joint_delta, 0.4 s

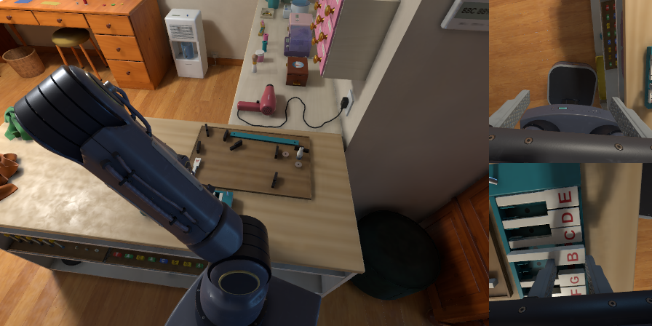R joints -21 44 -63 129 54 25 87, 301 -343 832, -1 -1 -100, -23 97 0, 39. L joints -37 18 3 86 -16 89 42, 375 44 1175, 0 0 -100, 0 -100 0, 110. Torso joints 528. Base. Head -68 52. Camera 1 -70 1535, 23 -57 -79, -93 -37 0

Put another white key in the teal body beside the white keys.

R542501543498518471458490
